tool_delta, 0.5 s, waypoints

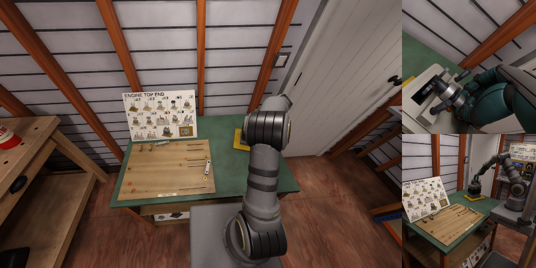R 324 547 571, -4 100 0, 23 0 97, 10, tips 13 30 104, 21 53 105, 5 50 105. Base. Camera 746, 0 76 65, 100 0 0

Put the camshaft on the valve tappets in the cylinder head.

R500500503500500500490t501507498i499496499m500496499 B500500500
